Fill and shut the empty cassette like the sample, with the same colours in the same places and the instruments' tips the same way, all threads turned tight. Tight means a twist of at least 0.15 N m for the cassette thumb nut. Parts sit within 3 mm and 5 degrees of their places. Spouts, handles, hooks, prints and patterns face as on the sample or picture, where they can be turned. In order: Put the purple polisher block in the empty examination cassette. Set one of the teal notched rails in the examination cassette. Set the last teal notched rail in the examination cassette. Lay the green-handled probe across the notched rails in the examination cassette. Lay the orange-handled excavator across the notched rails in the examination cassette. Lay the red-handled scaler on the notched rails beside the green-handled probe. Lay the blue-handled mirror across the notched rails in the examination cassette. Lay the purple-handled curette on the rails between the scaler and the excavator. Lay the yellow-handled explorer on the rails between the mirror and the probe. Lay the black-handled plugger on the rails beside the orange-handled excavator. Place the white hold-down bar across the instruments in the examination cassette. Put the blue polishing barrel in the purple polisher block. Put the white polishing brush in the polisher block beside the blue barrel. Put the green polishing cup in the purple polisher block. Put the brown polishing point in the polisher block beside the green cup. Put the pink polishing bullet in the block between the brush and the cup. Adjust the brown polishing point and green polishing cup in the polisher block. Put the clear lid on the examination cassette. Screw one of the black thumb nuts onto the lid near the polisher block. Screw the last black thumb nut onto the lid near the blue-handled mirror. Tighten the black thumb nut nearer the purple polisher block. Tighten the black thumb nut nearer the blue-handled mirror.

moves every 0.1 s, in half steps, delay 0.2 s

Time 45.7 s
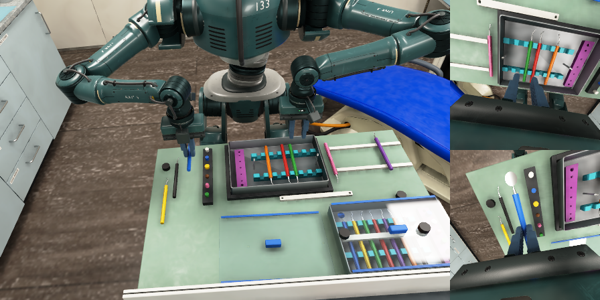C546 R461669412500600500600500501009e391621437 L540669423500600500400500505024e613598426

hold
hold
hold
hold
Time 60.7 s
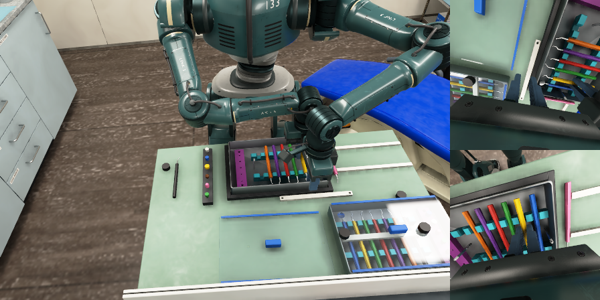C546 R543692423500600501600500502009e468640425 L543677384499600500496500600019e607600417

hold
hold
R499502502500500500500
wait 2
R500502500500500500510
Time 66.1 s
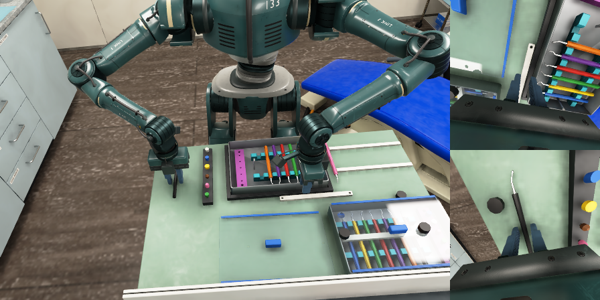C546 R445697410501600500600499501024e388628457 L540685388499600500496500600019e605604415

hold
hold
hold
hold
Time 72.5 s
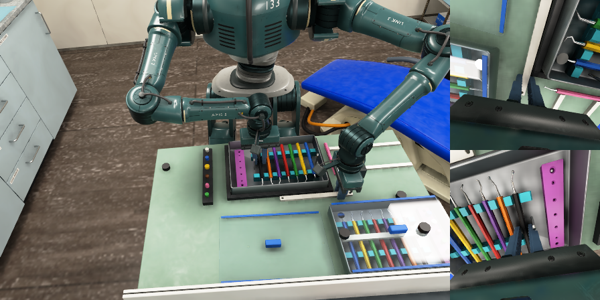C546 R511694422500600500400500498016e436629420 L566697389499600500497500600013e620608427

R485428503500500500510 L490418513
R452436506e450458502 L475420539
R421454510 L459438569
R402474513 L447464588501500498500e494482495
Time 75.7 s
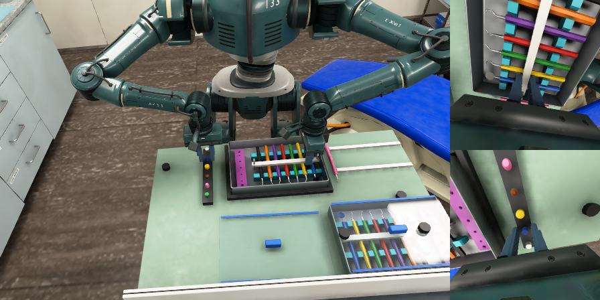C546 R469692427500600500400500498026e397622441 L548692418499600500497500600013e617608424

hold
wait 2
R500498500 L500498500
R500486500 L500488500e497488498
R502470497 L498476496500500500514
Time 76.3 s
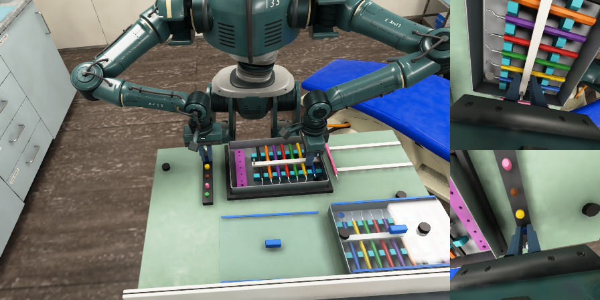C546 R469692427500600500400500498011e397622441 L548692418499600500497500600020e617608424

R511450489 L488464476
R526436477 L477460452
R550450455 L464472429
R572476437 L456486413
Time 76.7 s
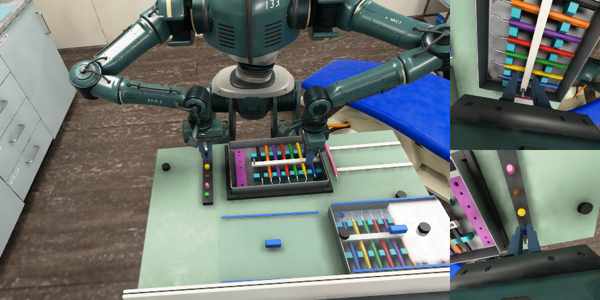C546 R471686426500600500400500498011e397620440 L547687416499600500497500600033e616605423

R585490426 L450492404500502500500
R582496427 L450494404e435496463
R566516440 L450494404498502499500
R550538455 L452494405
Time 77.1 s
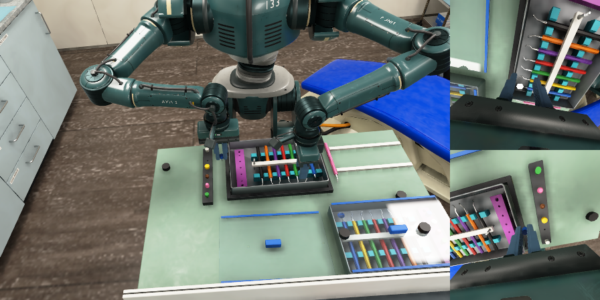C546 R485679413500600501400500498011e411618428 L538683398500600501497499600034e606603416

R527544475 L452494405
R509536492e508512499 L452494405
R500520500e500502500 L450492404499502502500
L454494406
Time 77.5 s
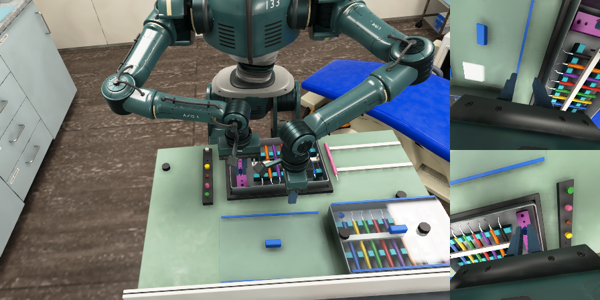C546 R496684404500600501400500498011e424621422 L528681377500600501498499600034e591604409

L458508417
L466522433
L481528460
L495526484
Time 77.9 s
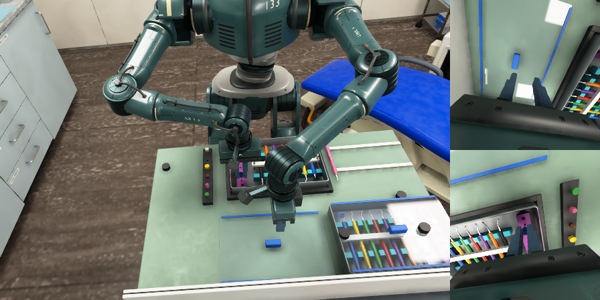C546 R496687404500600500400500498011e424622422 L518681357500600501499499600034e571608406

L502518497
hold
R500502500
hold
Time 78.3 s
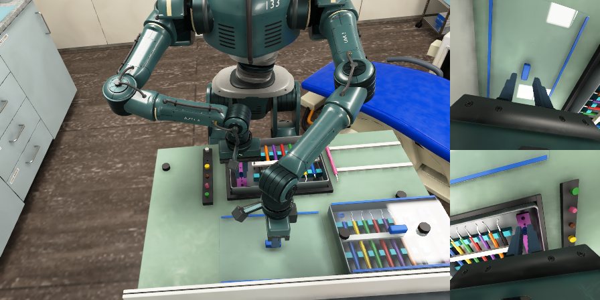C546 R496687404500600500400500498011e424622422 L516686352500600500499500600034e563612406

hold
hold
hold
R500504500
R500510500
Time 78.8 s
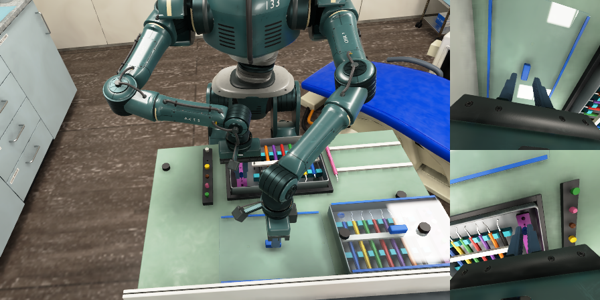C546 R496687404500600500400500498011e424622422 L516686352500600500499500600034e564612406

R500510500
R500508500
R500508500
R500508500
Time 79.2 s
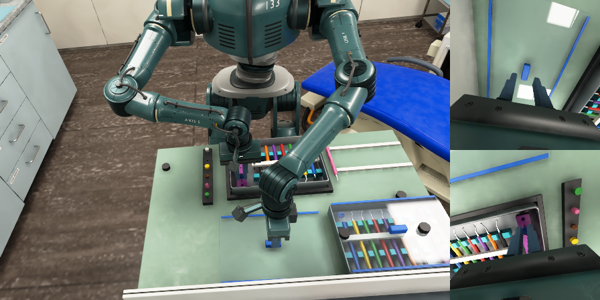C546 R496689404500600500400500498011e424623422 L516686352500600500499500600034e564612406

R501510498
R501512498
R500508500
hold
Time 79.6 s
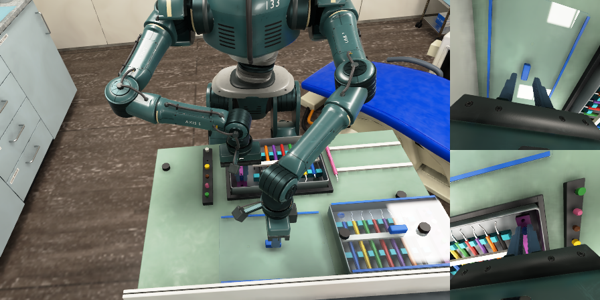C546 R496691404500600500400500498011e425623422 L516686352500600500499500600034e564612406

hold
R500500500500500500510
R500500500500500500503
hold
hold
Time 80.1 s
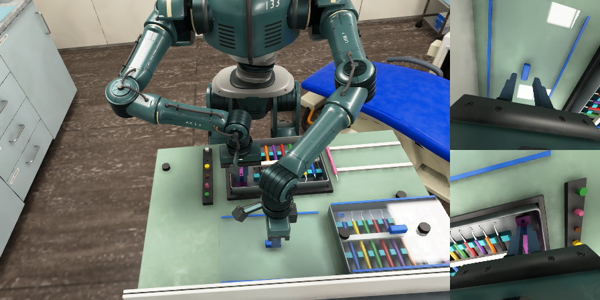C546 R496692404500600500400500498011e425624422 L516686352500600500499500600034e564612406

hold
hold
R500500500500500500506
hold
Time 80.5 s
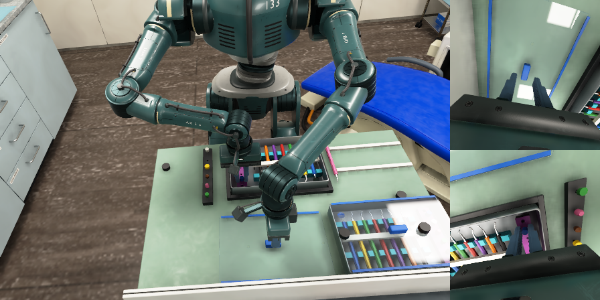C546 R496692404500600500400500498014e425624422 L516686352500600500499500600034e564612406

hold
hold
R500494500
R500482500
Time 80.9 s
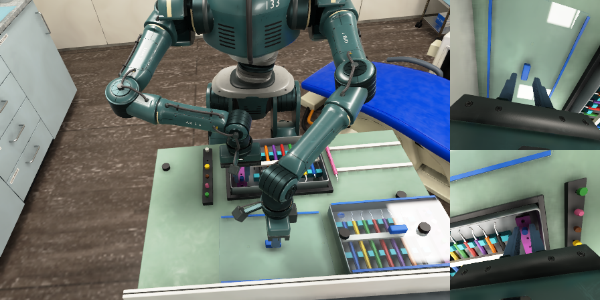C546 R496692404500600500400500498020e425624422 L516686352500600500499500600034e564612406

R499460502
R496436505
R483432522502500501506
R459448549
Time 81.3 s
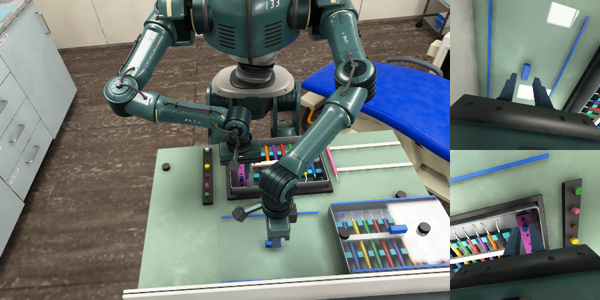C546 R496687404500600500400500498020e424622422 L516686352500600500499500600034e564612406

R442472569
R435492578
R432504582501500498500
R432508584
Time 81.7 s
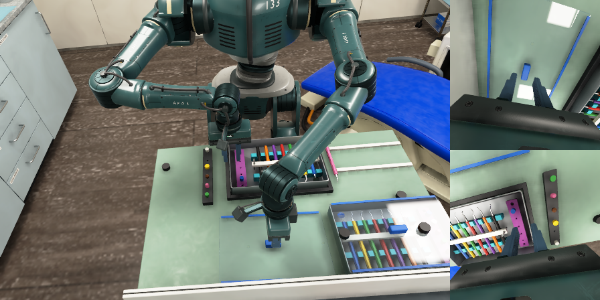C546 R488676413500600500400500498026e415617425 L516686352500600500499500600034e564612406

R439516576
R450530562
R467538540
R485536519
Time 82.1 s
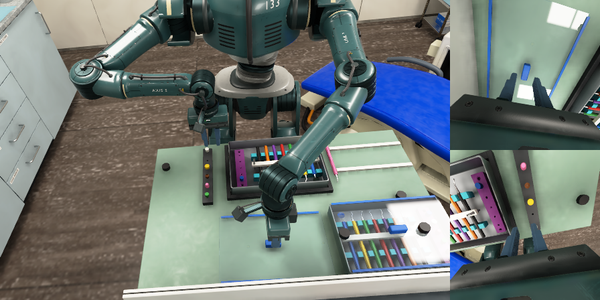C546 R474678430501600500400501498026e399617437 L516686352500600500499500600034e564612406

R496524505
hold
R500502500
hold
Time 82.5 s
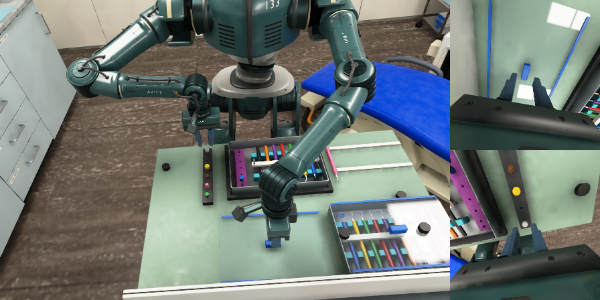C546 R469685436501600501400501498026e395621443 L516686352500600500499500600034e564612406

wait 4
R500508500
R500518500
R500524500
R500526500
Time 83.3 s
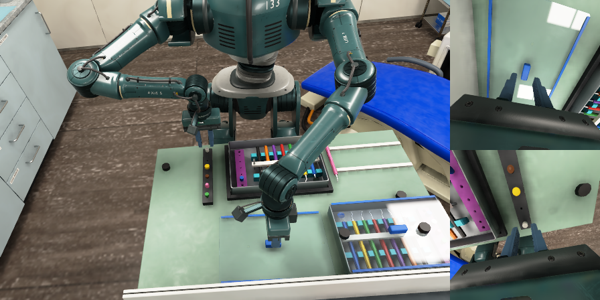C546 R469686436500600501400500498026e395621443 L516686352500600500499500600034e564612406

R500524500e503506500
R500520500e504504498
R501512498
hold
